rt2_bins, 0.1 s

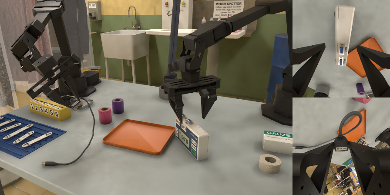R 447 -178 131, -15 59 -79, -78 43 46, 30. L 380 161 98, -4 1 -100, 63 -78 -3, 66. Camera 1005 264 397, -87 -33 -36, -34 94 -3

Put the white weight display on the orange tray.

0 128 128 128 128 128 128 178 128 128 124 127 127 128 15
